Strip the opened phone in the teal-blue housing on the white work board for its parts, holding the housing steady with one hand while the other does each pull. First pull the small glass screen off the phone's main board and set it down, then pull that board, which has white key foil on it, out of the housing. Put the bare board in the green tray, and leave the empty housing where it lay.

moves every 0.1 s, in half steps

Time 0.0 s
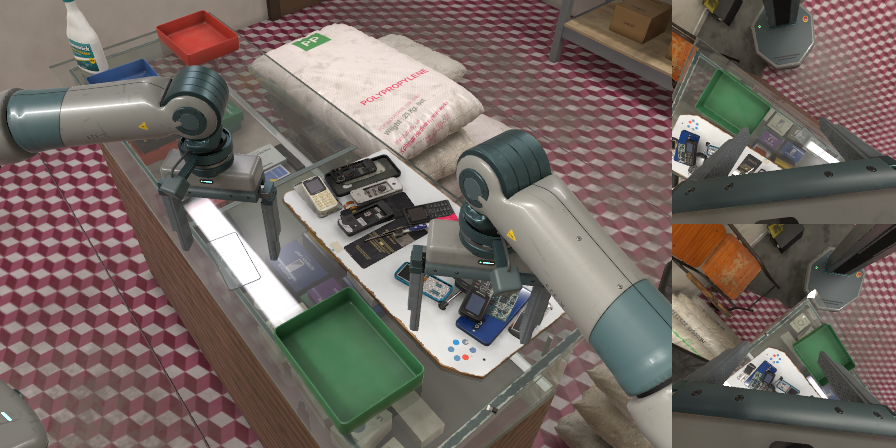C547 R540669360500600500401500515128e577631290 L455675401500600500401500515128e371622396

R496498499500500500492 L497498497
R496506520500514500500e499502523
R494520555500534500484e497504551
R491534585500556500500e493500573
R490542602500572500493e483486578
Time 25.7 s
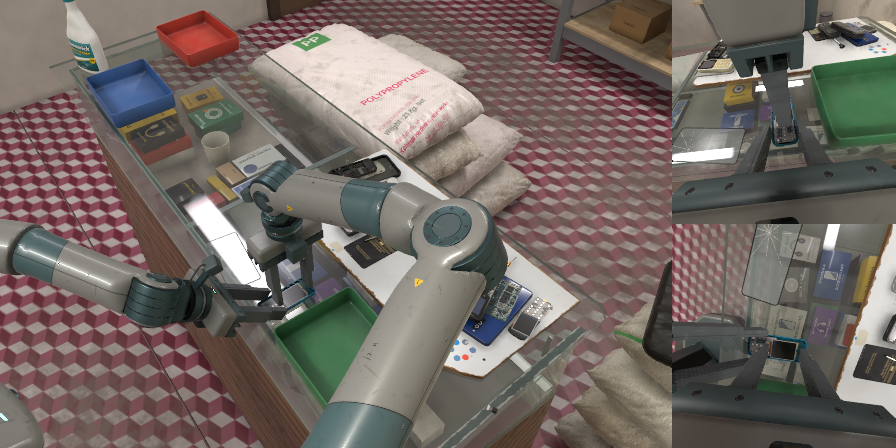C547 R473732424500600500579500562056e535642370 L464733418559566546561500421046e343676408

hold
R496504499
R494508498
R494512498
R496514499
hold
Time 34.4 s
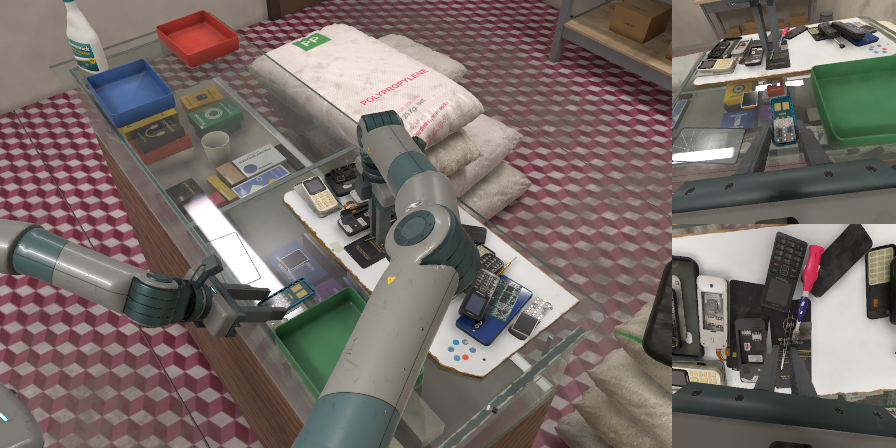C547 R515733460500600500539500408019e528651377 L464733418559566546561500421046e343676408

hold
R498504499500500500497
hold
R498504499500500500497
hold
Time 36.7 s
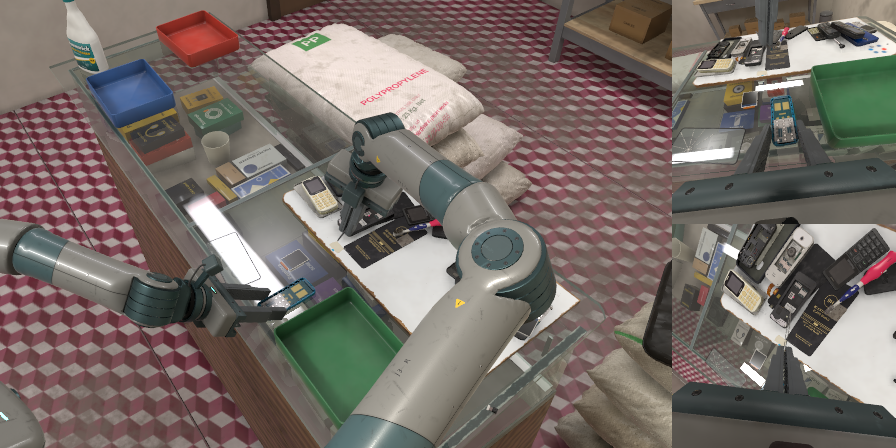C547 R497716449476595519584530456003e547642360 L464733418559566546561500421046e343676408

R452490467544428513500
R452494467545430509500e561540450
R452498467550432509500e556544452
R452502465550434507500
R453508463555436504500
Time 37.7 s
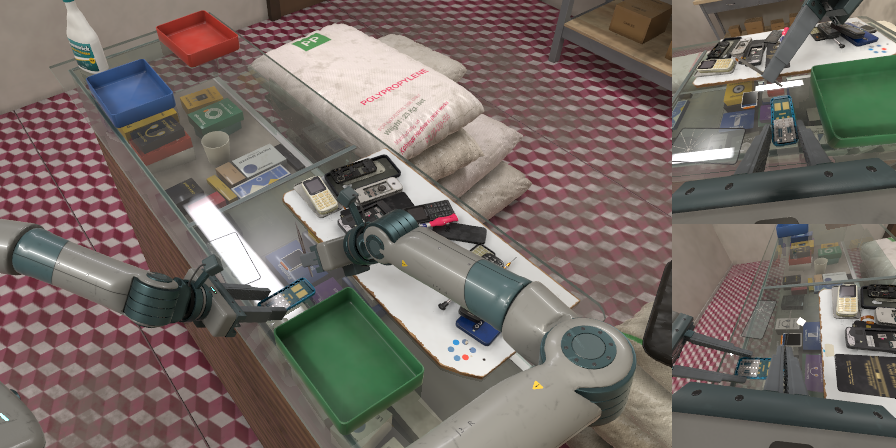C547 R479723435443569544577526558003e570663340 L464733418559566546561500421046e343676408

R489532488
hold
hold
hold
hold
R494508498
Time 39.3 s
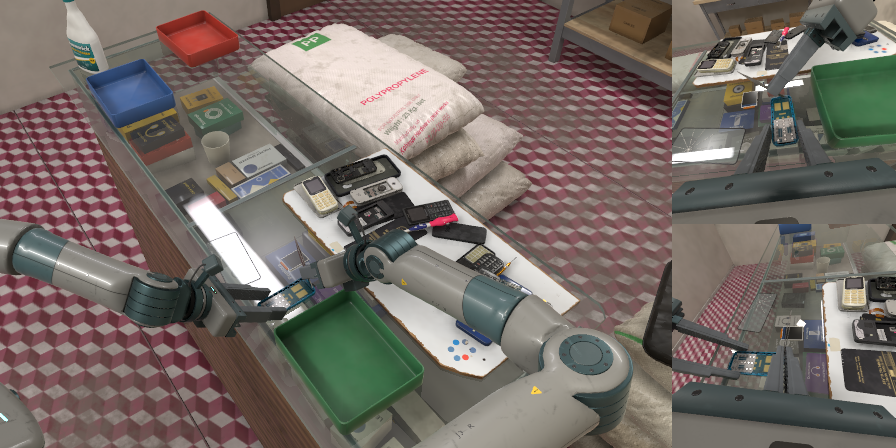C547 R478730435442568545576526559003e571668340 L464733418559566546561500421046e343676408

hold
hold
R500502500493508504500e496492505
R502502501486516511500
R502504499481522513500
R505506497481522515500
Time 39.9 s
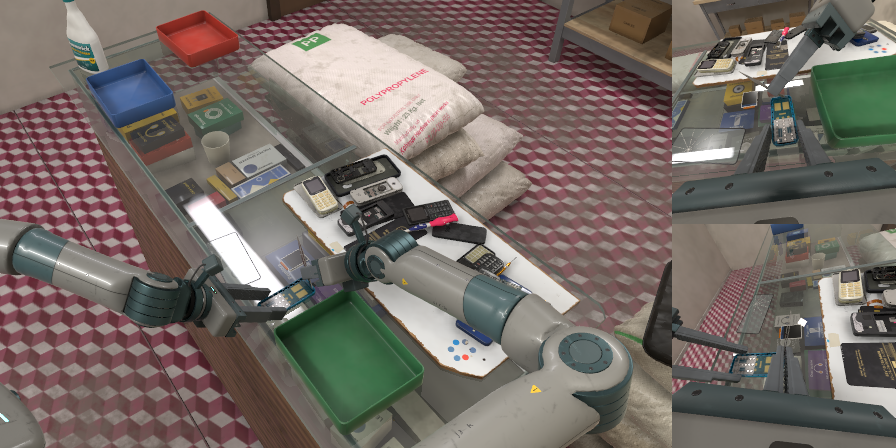C547 R479730435442568545579533552003e571667340 L464733418559566546561500421046e343676408

R505504497481522515500
R505504497481520513500
R507506498484520512500
R505504497484520512500
R505504497486518511500
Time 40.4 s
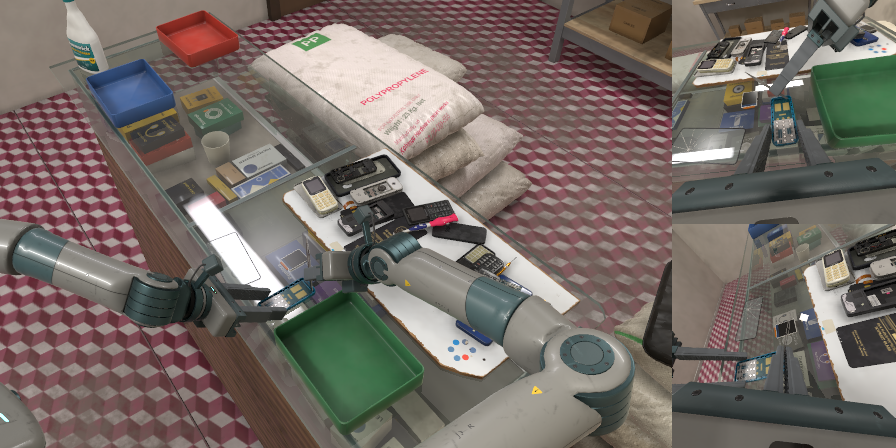C547 R480731434442568545581547534003e571667339 L464733418559566546561500421046e343676408

R504504499486516511500
R504504499487516509500
R504502499487514509500
R504502499
R502500499
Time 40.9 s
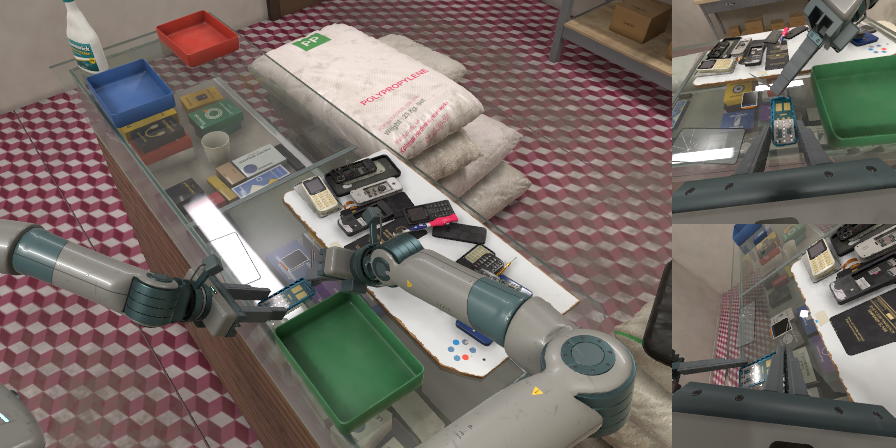C547 R481732434442568545581555520003e571667339 L464733418559566546561500421046e343676408

R498498499505492497500
R494494500512482493500
R492492500517474491500
R492492500517472491500
R492494500519472491500
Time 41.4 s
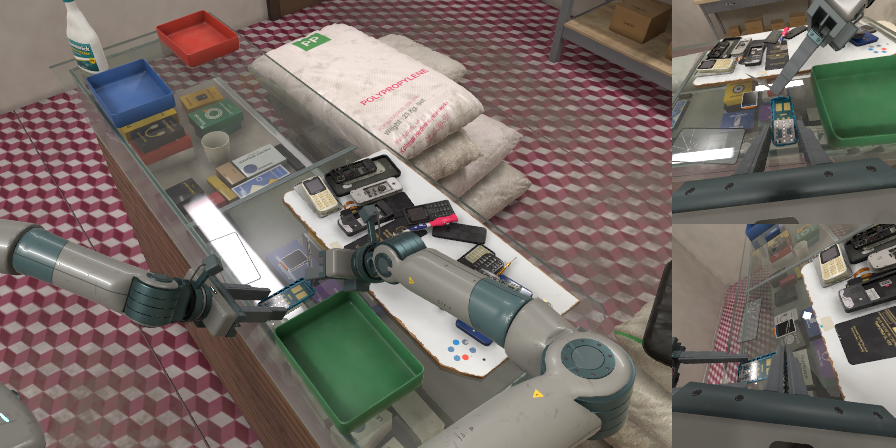C547 R480731434440567542580550534003e571669339 L464733418559566546561500421046e343676408

R494494498519472493500
R495498496519472493500
R495496496519474493500
R496498499514482494500
hold
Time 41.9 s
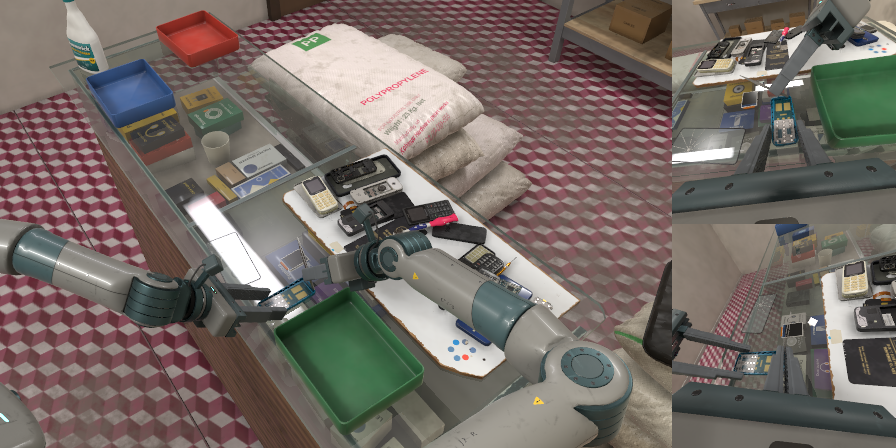C547 R479730434435565539573540555003e571673339 L464733418559566546561500421046e343676408

hold
R500500500
R500500500500500500500
hold
hold
hold
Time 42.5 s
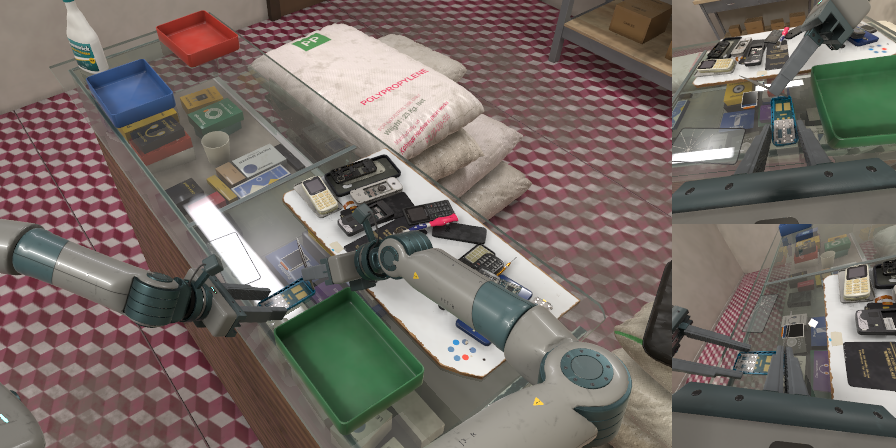C547 R479730434435565539573539556003e571674339 L464733418559566546561500421046e343676408

R497500497502502507500
R495500496505504512500
R493498494
R493496494
R493496496501502502500
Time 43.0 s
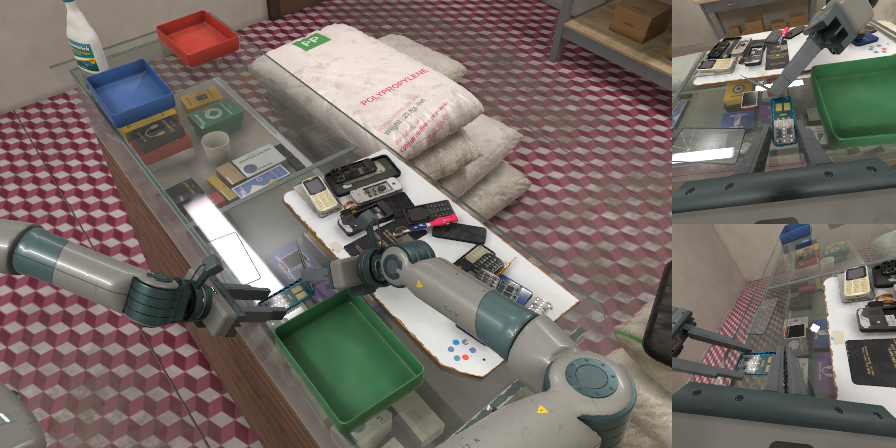C547 R478730433432561542572542556003e573676337 L464733418559566546561500421046e343676408

hold
R496496499
R498492499
R498488499e496492507
R496488499e498488506
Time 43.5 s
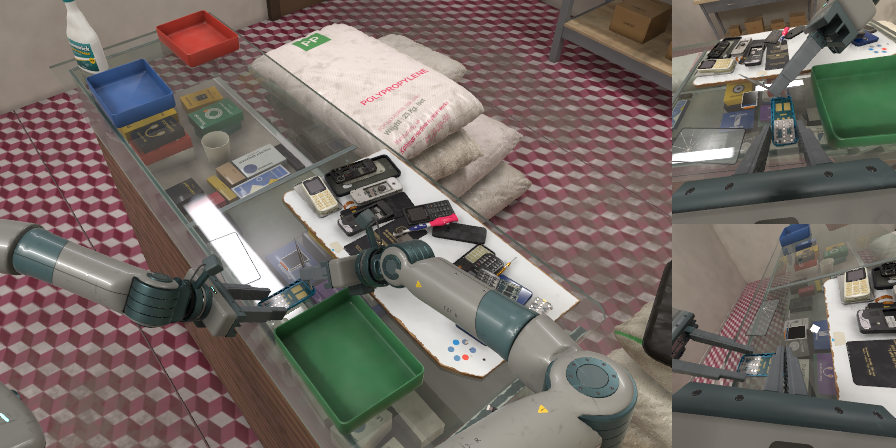C547 R478729433432560542572542555003e573675337 L464733418559566546561500421046e343676408

R496488499
R494488498
R494486498
R494488500500498500500
R490494505500492500500
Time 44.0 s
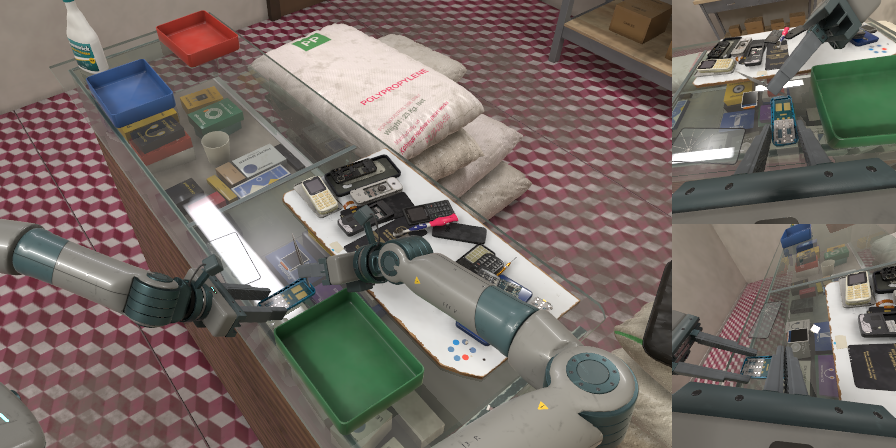C547 R477727433432560542571542556003e573673337 L464733418559566546561500421046e343676408

R484496512500486500500
R478498516500482500500
R475498520500480500500
R473500519500478500500
R473498519500480500500
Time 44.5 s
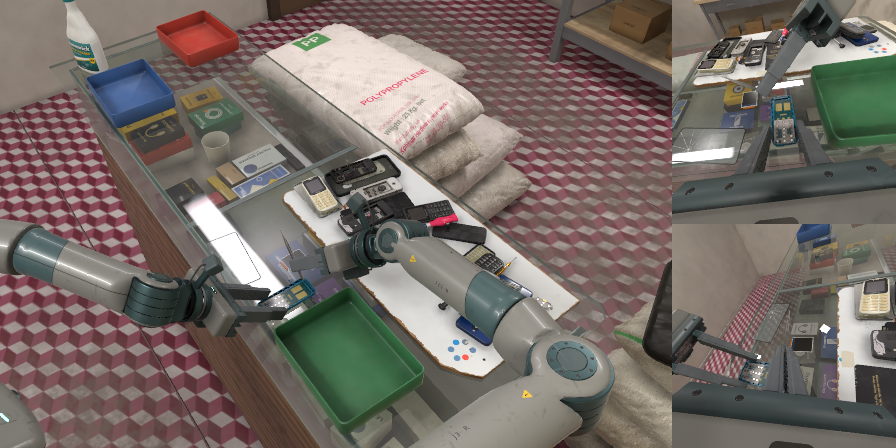C547 R473727437427560533564542564003e568677344 L464733418559566546561500421046e343676408

R481502513500486500500
R493504510
R500506506
R506506508
R512504510
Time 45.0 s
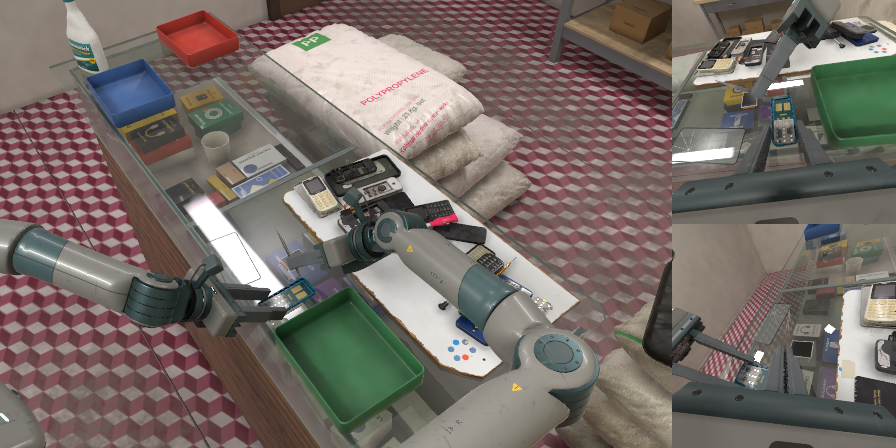C547 R471728439425560528560543568003e566679348 L464733418559566546561500421046e343676408

R515498513
R519488514
R517478513
R512478510
hold
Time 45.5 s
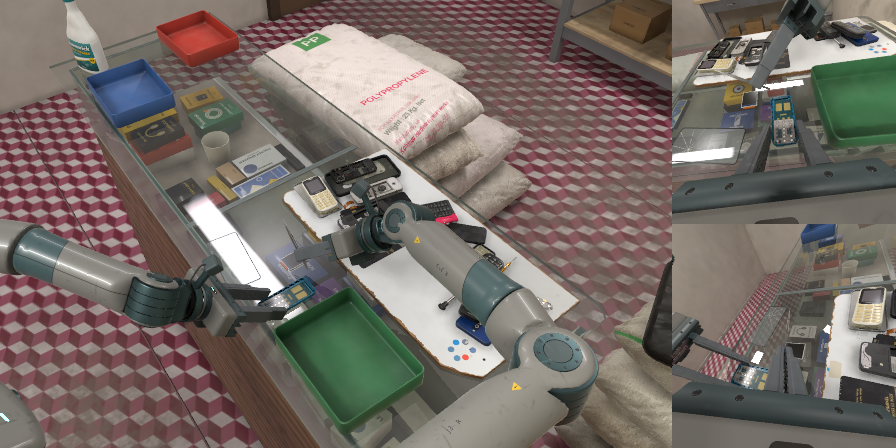C547 R475725442425560528560543568003e565679348 L464733418559566546561500421046e343676408

hold
hold
hold
R505500485507508498500
R509500469511516497500
R515502458516522496500
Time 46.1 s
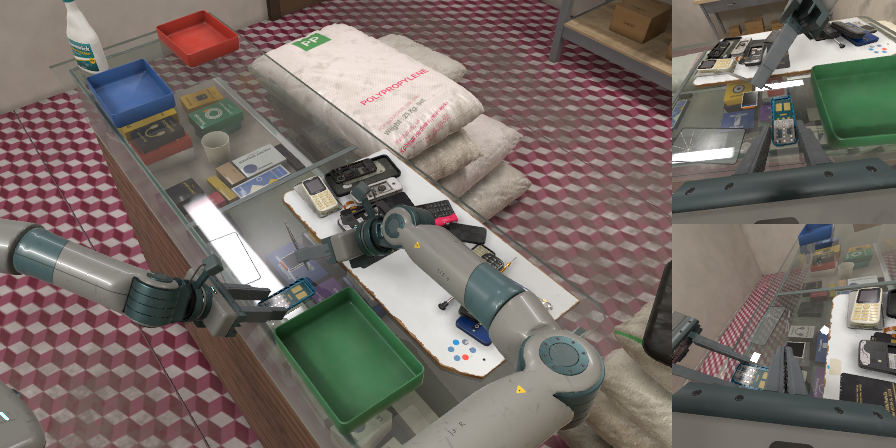C547 R476725441427560533563540567003e568678345 L464733418559566546561500421046e343676408

R512504460518524497500
R510510467515520498500
R505516476511516499500
R500518485e508492486
R498518491502504501500e504498495
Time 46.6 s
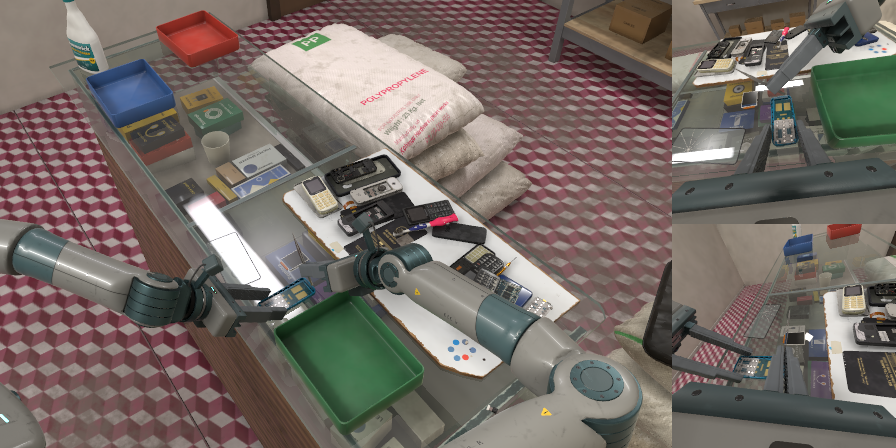C547 R478728434434557548572533561003e574674335 L464733418559566546561500421046e343676408

R497514497
R499512498 L498510499
R498506499
hold
hold
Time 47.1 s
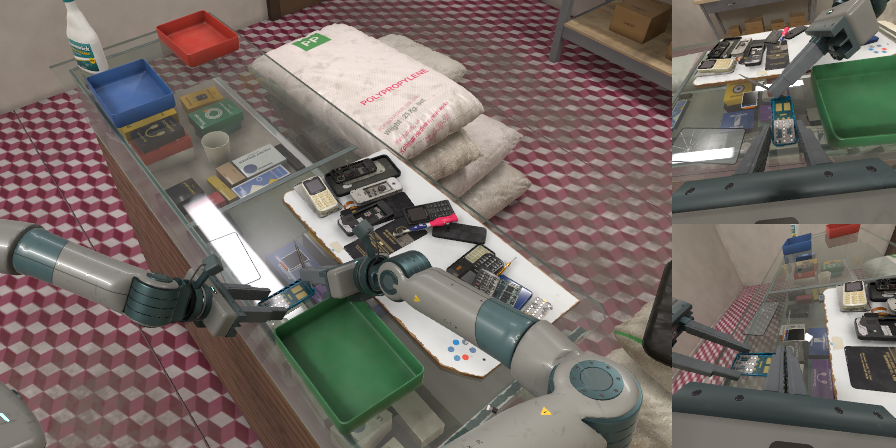C547 R478730434434557549573533560003e574675335 L464733418559566546561500421046e343676408

R499500498
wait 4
R496498499
hold
hold
hold
R496500499
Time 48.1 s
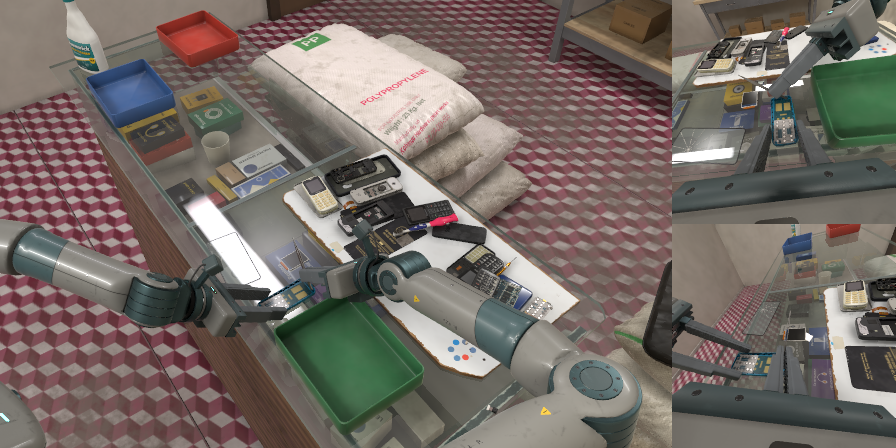C547 R478730434434557549573533560003e574675335 L464733418559566546561500421046e343676408

R495500496
R493500496
R493498494
hold
R495496496497500503500
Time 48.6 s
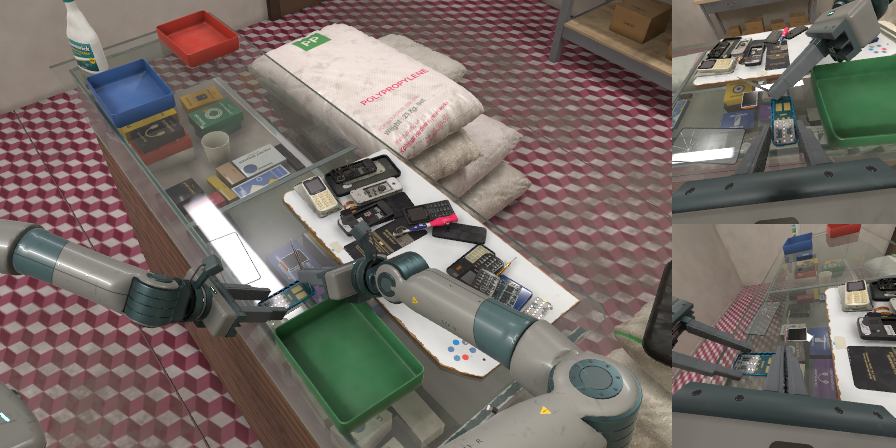C547 R477730433434557549573533560003e574674335 L464733418559566546561500421046e343676408

R497494497496502505500
R496492499493504508500
R496490499493504508500
R496488499493502510500
R494486498493502508500
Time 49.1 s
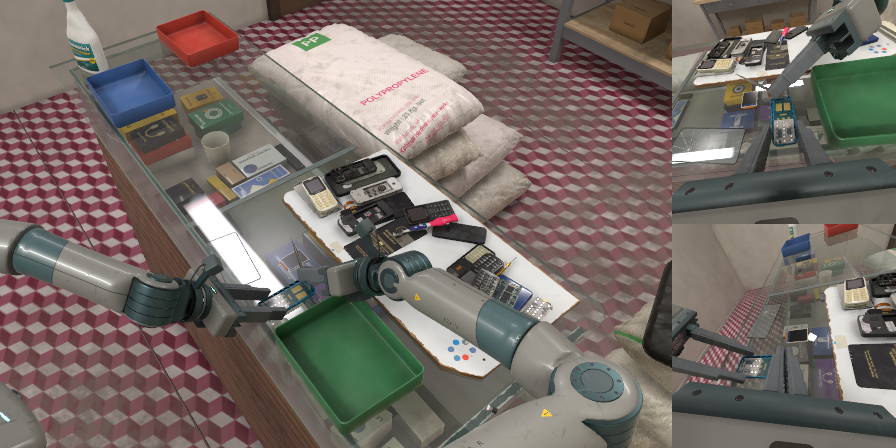C547 R477729433431555547572540558003e574675335 L464733418559566546561500421046e343676408

R498488499494504507500
R496488501
R496490501499502502500
hold
R496496499
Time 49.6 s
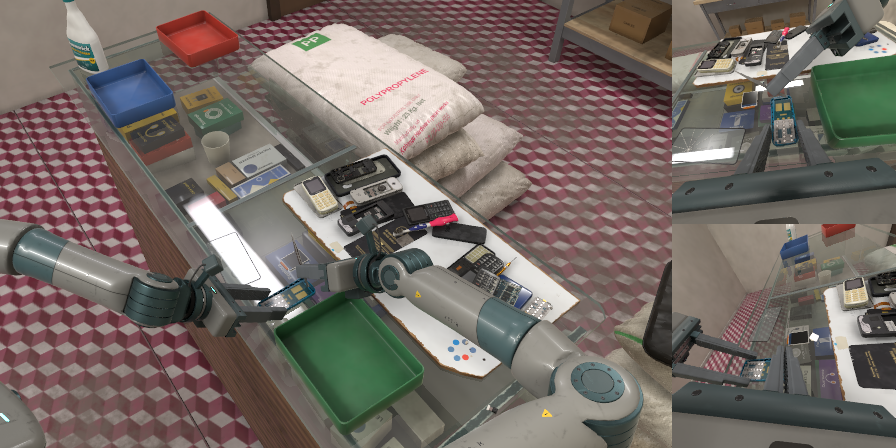C547 R476727433431554547572542556003e574675335 L464733418559566546561500421046e343676408

hold
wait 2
R503502503508500488500
R507506504517500478500
R506510502521500471500
R504514495521500473500
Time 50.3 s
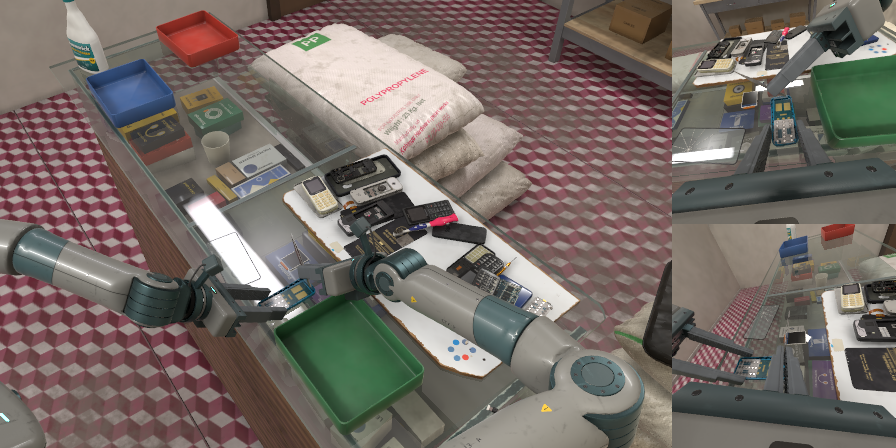C547 R477728434436557552575531558003e573671335 L464733418559566546561500421046e343676408

R503512490517500478500
R503510490511500485500e500488500
R503506490505500491500e500490500
R503500490500500494500
R505496491492498491500
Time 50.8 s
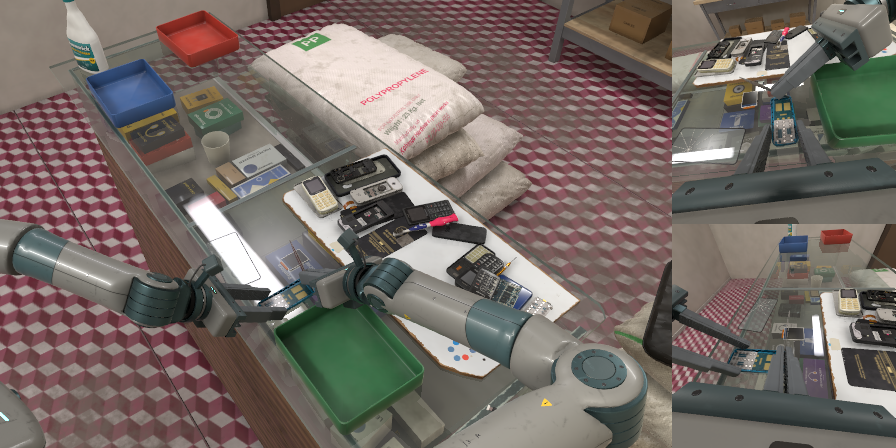C547 R478730432443560556578518560003e574668335 L464733418559566546561500421046e343676408

R506494493488498490500
R506492493483496487500
R504492493481496486500
R505492491481494486500
R505492491481494486500
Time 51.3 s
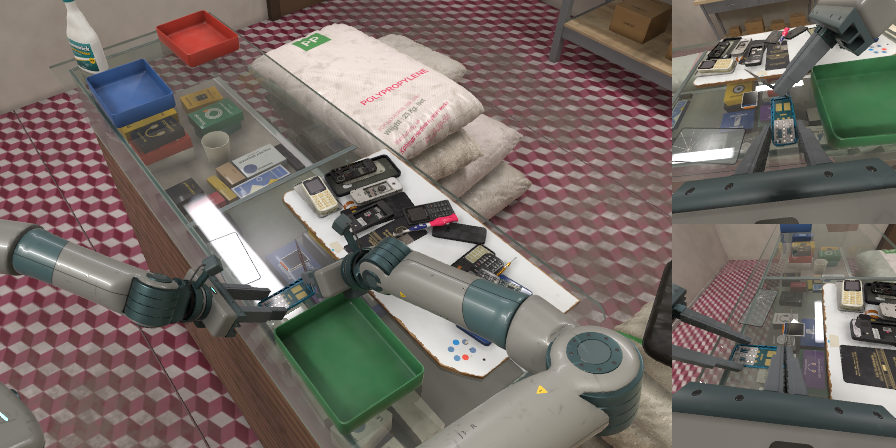C547 R480729431447570547578518560003e571662338 L464733418559566546561500421046e343676408

R505490489481496486500
R505490489482496484500
R505492491482496484500
R507494492481496486500
R504496495486498490500
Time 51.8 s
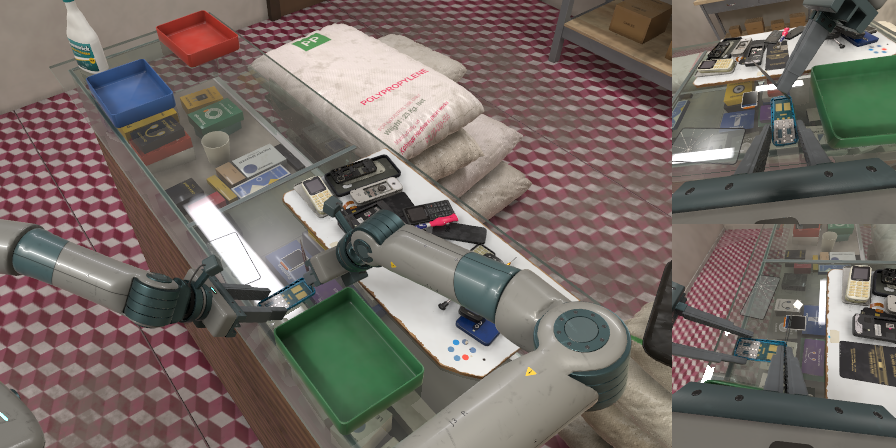C547 R481728429454581535578518560003e568657343 L464733418559566546561500421046e343676408

hold
R501498498
hold
hold
hold
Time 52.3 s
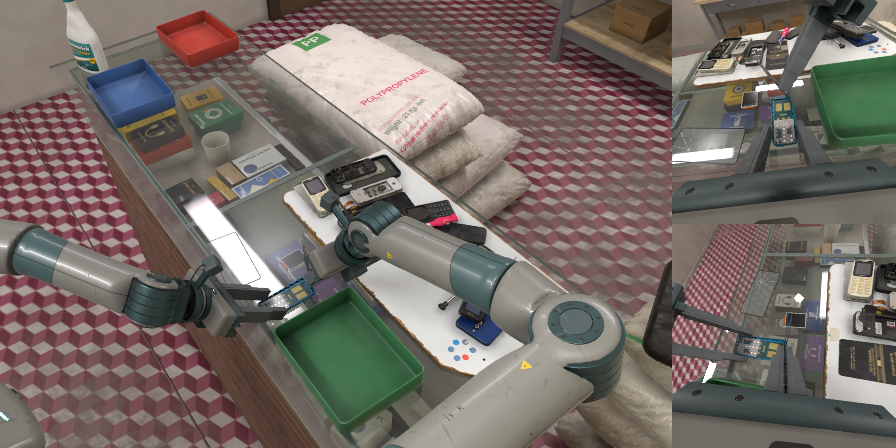C547 R482727429456584533578518560003e567656344 L464733418559566546561500421046e343676408

R496498505489504501500e483490520
R496498513478508504500
R494498519471510512500
R496500520470510522500
R498504514472510529500
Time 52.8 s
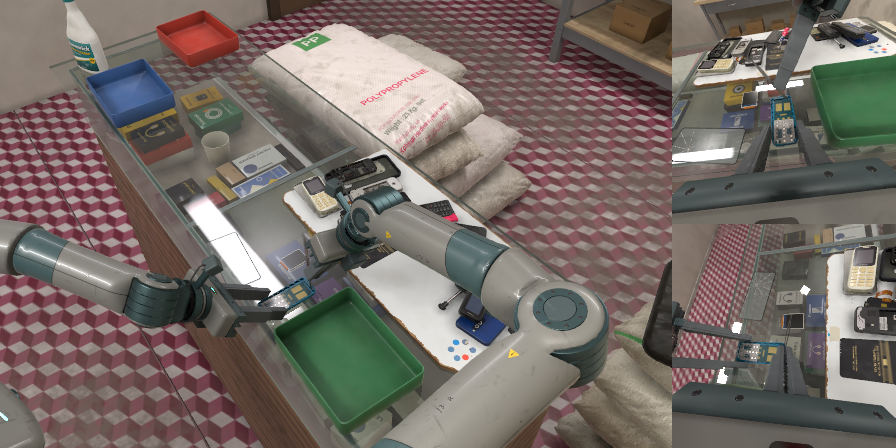C547 R481727432452585523579530553003e563656348 L464733418559566546561500421046e343676408

R503506509474510532500
R503506505474508530500
R503506505474508530500
R503506503475506528500
R504506501477504528500
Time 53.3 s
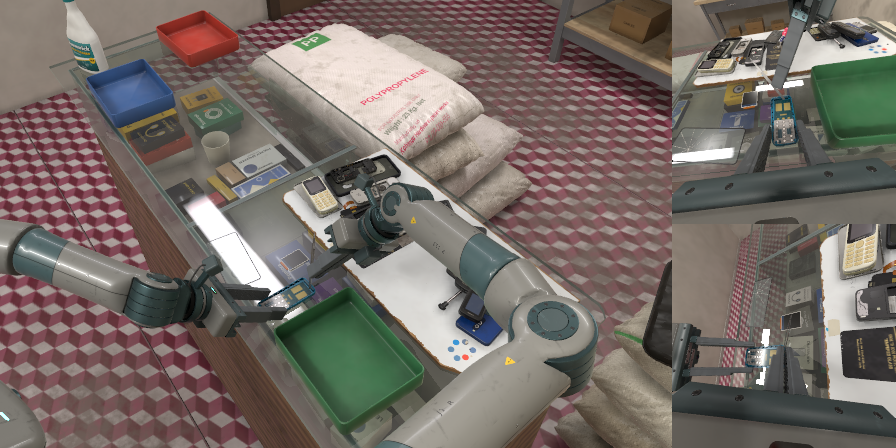C547 R482729433435575510572557539003e563666351 L464733418559566546561500421046e343676408

R502504501479500527500
R500504500482500526500
R499504502482500524500
R500504500483500522500
R502504501487500515500
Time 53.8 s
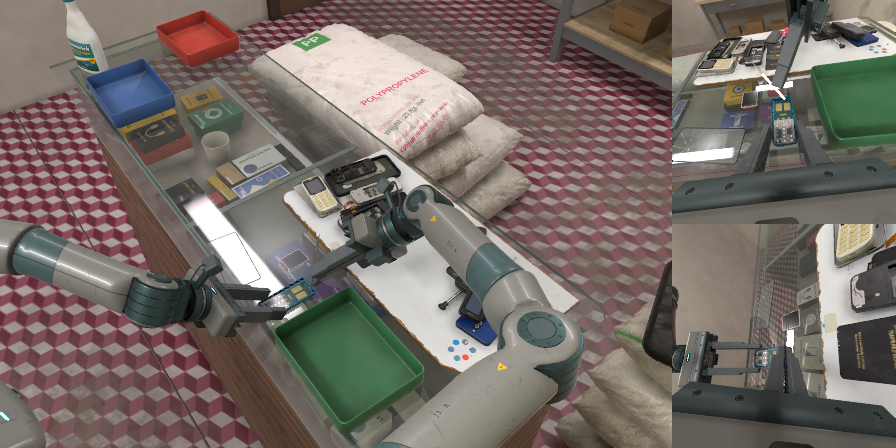C547 R482730434422562500560575529003e561675353 L464733418559566546561500421046e343676408

hold
hold
hold
R499500498
hold
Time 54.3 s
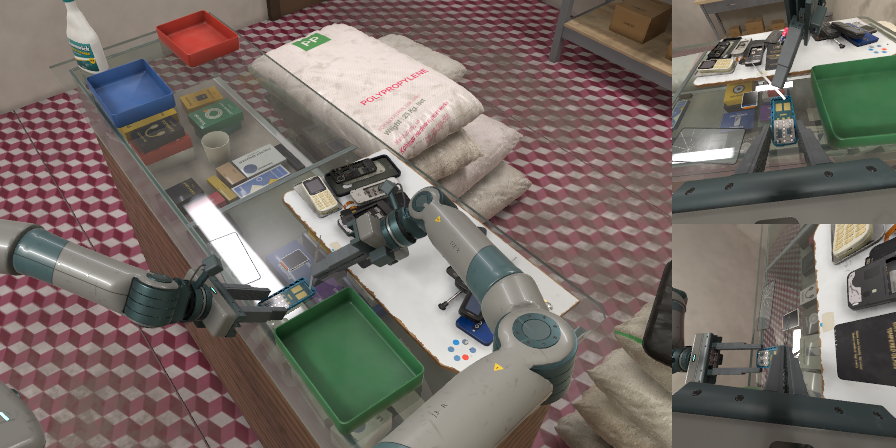C547 R483730434420559499557578527003e561677354 L464733418559566546561500421046e343676408

R498496499505500491500
R496490499515502477500
R494486498523502465500
R494484498528502463500
R494490498527498464500e503438490
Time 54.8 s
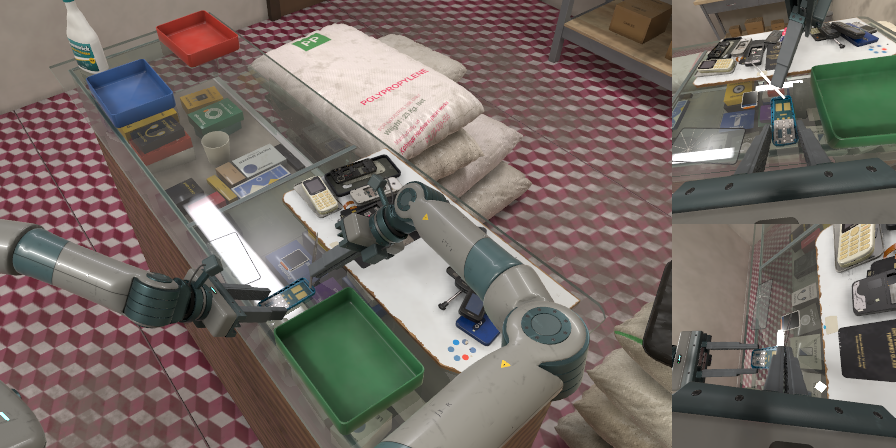C547 R482729434430571507569564534003e562669352 L464733418559566546561500421046e343676408

R492496498526496468500
R492498498522494475500
R493502496
R497504497502500499500
R501506498491504510500
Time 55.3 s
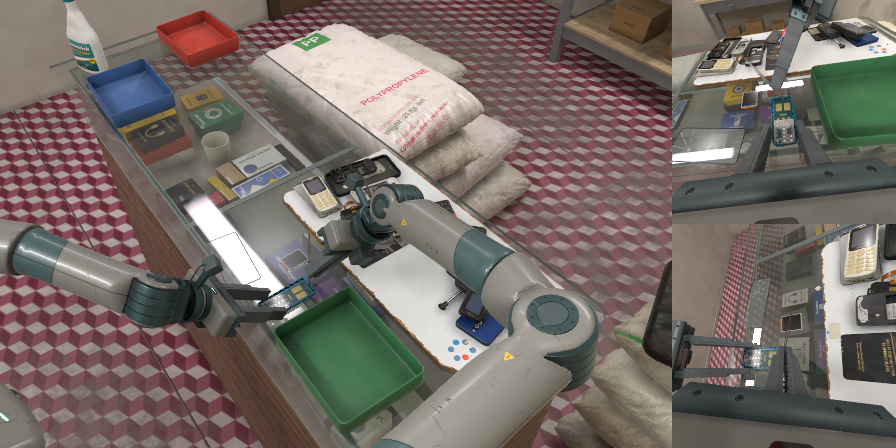C547 R481728433442580515576547544003e563662350 L464733418559566546561500421046e343676408

R501506498484504518500
R502506499480504523500
R501506498480502525500
R501506498480500525500
R501506498480500523500
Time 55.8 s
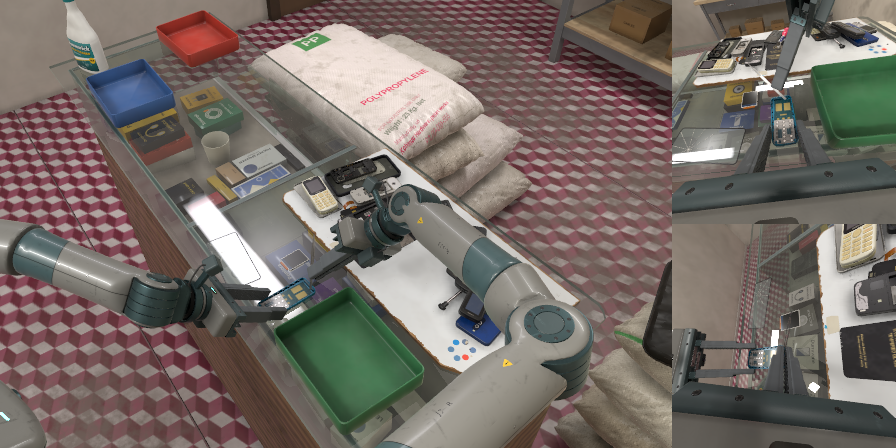C547 R482730434430571507569564534003e563669351 L464733418559566546561500421046e343676408

R502504499480500523500
R502504499484500518500
R502504499
hold
R500500500500500500500
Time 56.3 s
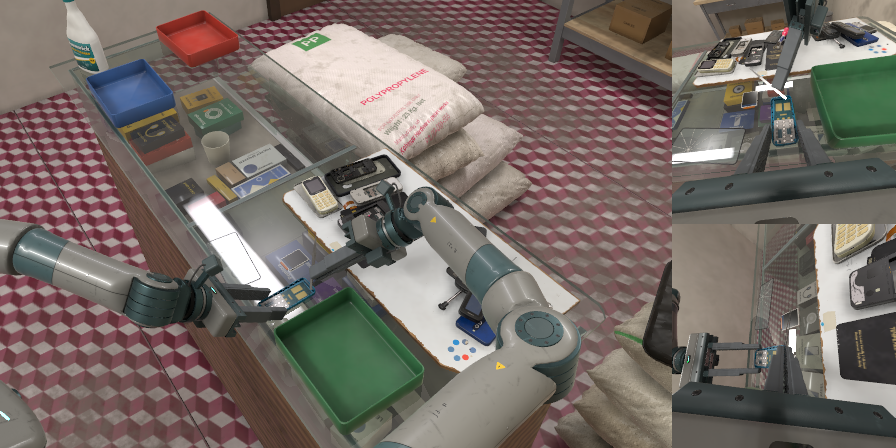C547 R482731434422562500560575528003e561675353 L464733418559566546561500421046e343676408

hold
hold
R499500498
hold
R499500498499500502500
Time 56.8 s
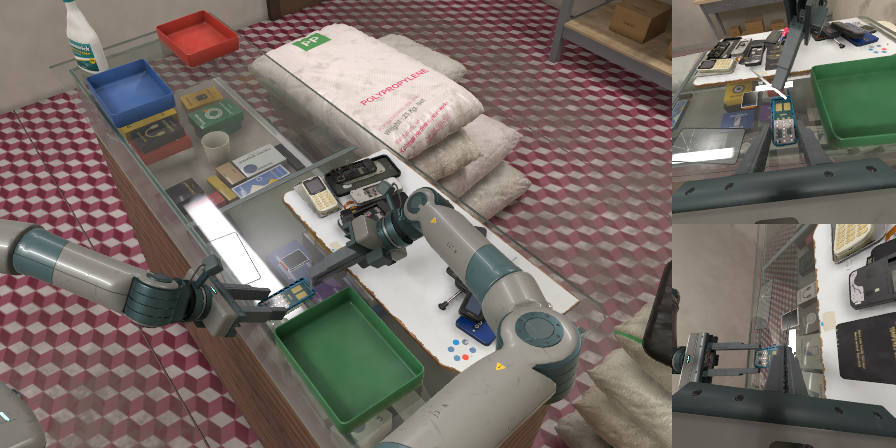C547 R482731434422562500560575528003e561675353 L464733418559566546561500421046e343676408

R500502500497500503500
R500504500496500505500
R500504500494500505500
R501504498
R501504498497500503500
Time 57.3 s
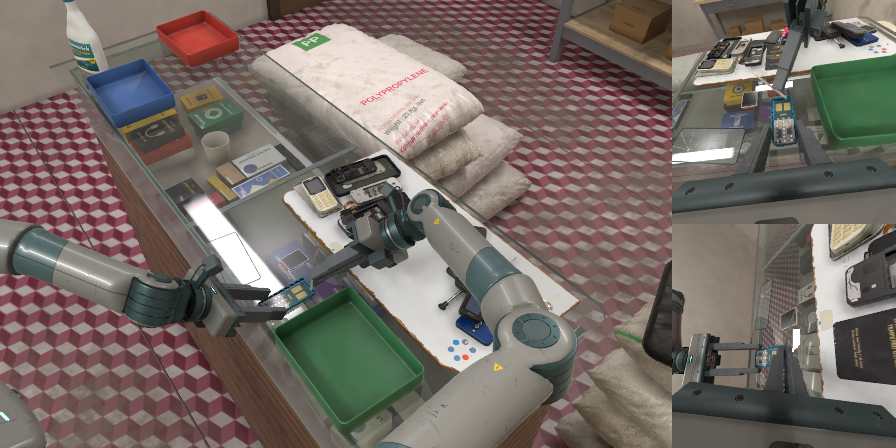C547 R482731434420560499558578526003e561677354 L464733418559566546561500421046e343676408

R501502498497500503500
R498502499
R498498499499500502495
R496498499
hold
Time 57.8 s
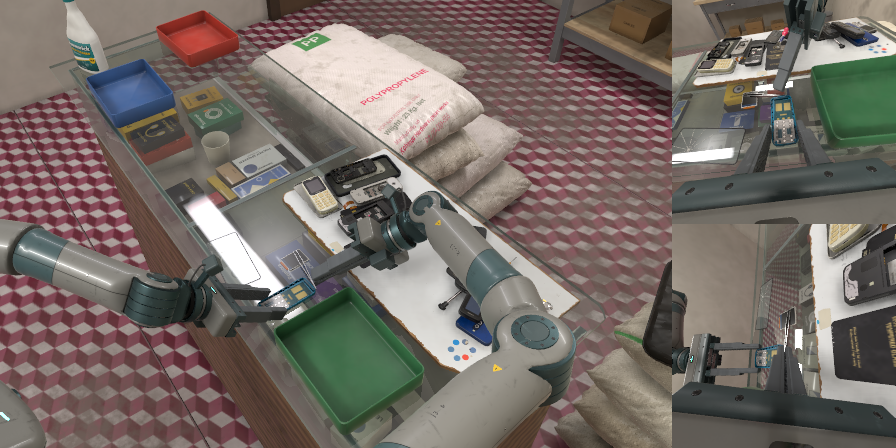C547 R483732434419558498556579525001e560678354 L464733418559566546561500421046e343676408

hold
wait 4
L498498499500500500500
hold
hold
hold
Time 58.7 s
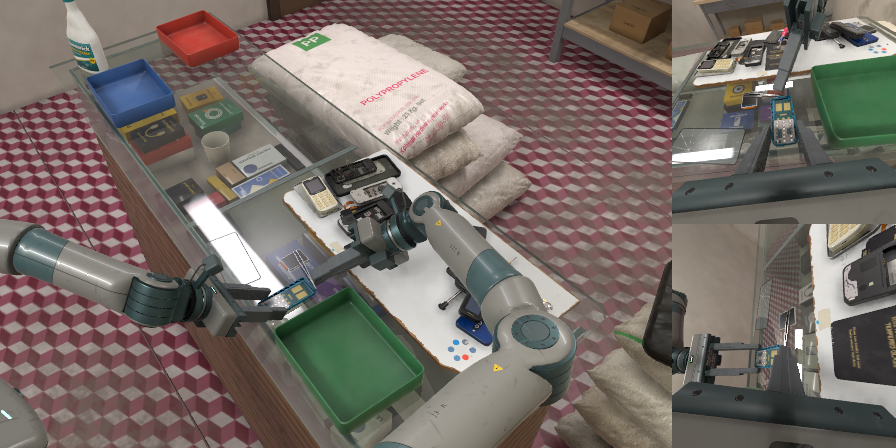C547 R483732434419558498556579525000e560678354 L465733419559566546561500421046e343676408

hold
R501486496
R503474497501498496500
R498466491509492476500
R488468484517486451500
R480476477521478431500
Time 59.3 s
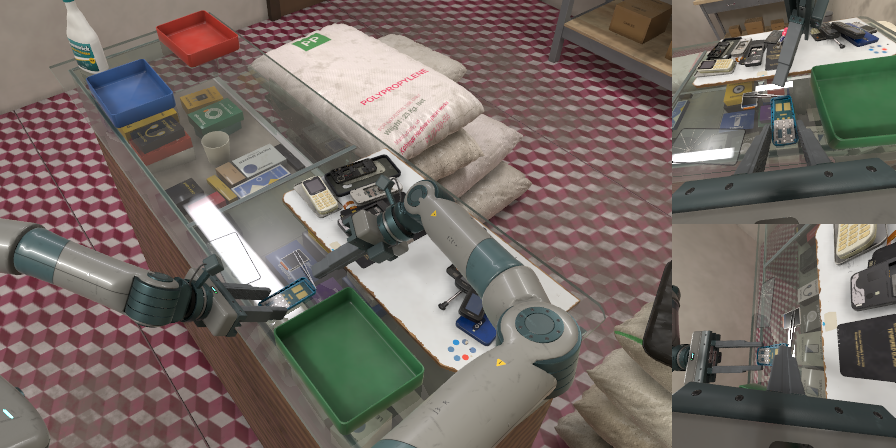C547 R483728433426567498564571530000e560671354 L465733419559566546561500421046e343676408

R478488475521474423500
R480498475520472420500
R482502476518470420500e418388550
R481508473514468421500e399394559
R478512470508470425500
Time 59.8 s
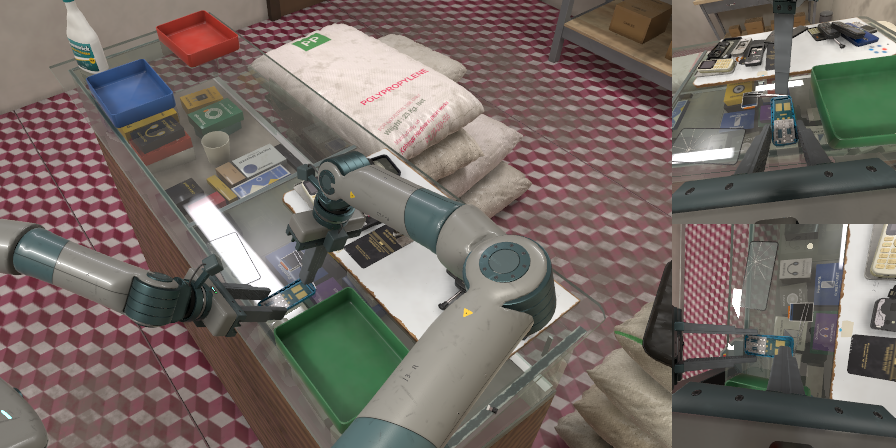C547 R478727428475597499582521553000e547647362 L464733419559566546561500421046e343676408

R478522475504478445500
R481530480502488467500
R489532486
R494528492
R499524496
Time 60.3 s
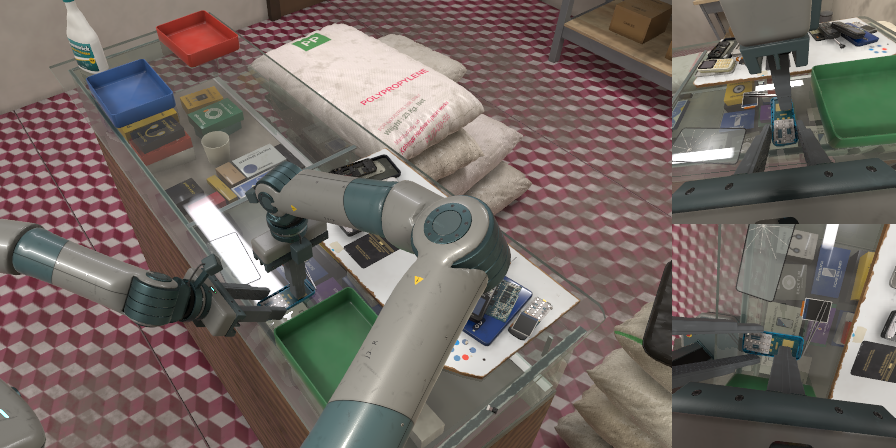C547 R475733424501600500579500561000e535640369 L464733419559566546561500421046e343676408

R499520498
R496516499
R495518503
R493518504
R488518507
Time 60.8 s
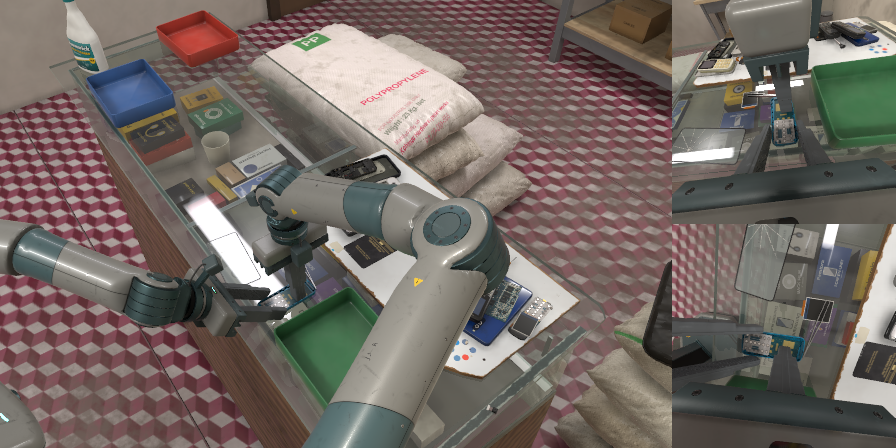C547 R475734424501600500579499561000e535641370 L464733419559566546561500421046e343676408

R484518510
R482518511
R481518513501500502500 L501498496
R482518511
hold
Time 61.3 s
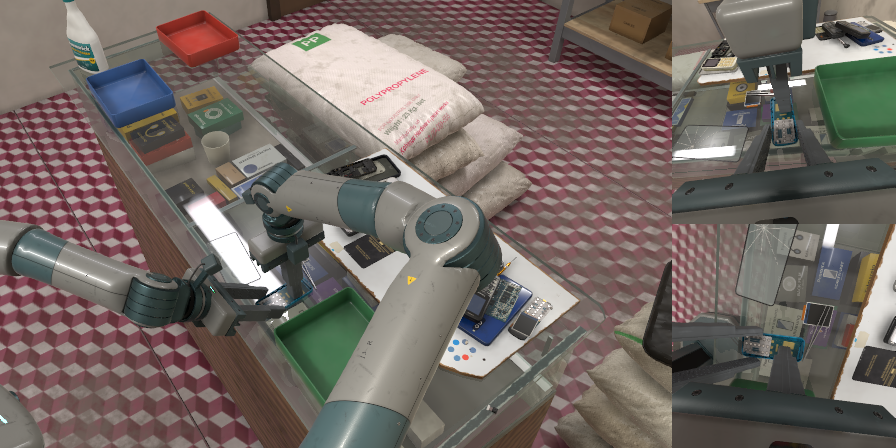C547 R473734425501600500579499562000e533642371 L463733419558566547563500422046e343676408

R488518507
hold
hold
R491512502 L506504493
R494506500 L503506497500506500500
R496500499
